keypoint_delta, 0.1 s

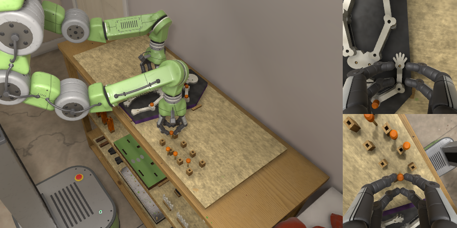R 16 830 727, 0 100 0, -100 0 -4, 12, tips 19 -13 146, 18 16 146, -18 7 146, -18 -6 146. L -65 847 1023, -12 98 -13, -70 0 71, 20, tips 18 18 130, 18 -18 131, -18 -18 130, -18 19 131. Base. Camera 893, 1 72 69, 100 -2 0

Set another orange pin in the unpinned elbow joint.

R500500500488500499513500500t500511495i500483493m500485492r500515492 L500500500503500496497500503t500499500i500500501m500500500r500500500 B500500500
